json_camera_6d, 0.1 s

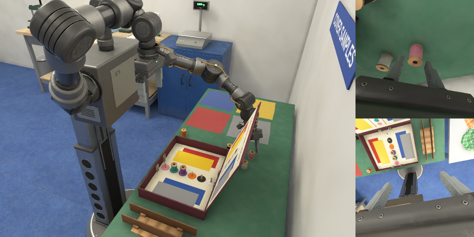R -88 -92 838, 0 83 56, -37 52 -77, 110. L 408 181 1361, 13 98 17, 95 -18 26, 47. Base. Camera 1752, 0 -83 -56
{"right": {"position": [-0.088, -0.092, 0.838], "rotation": [0.929, 0.206, -0.307, -0.369, 0.518, -0.771], "gripper": 0.110}, "left": {"position": [0.408, 0.181, 1.361], "rotation": [-0.288, -0.128, 0.949, 0.948, -0.176, 0.265], "gripper": 0.047}, "base": [0.000, 0.000, 0.000]}

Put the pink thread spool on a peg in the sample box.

{"right": {"position": [-0.088, -0.092, 0.838], "rotation": [0.929, 0.205, -0.307, -0.369, 0.518, -0.771], "gripper": 0.110}, "left": {"position": [0.408, 0.194, 1.370], "rotation": [-0.288, -0.128, 0.949, 0.948, -0.175, 0.265], "gripper": 0.040}, "base": [0.000, 0.000, 0.000]}
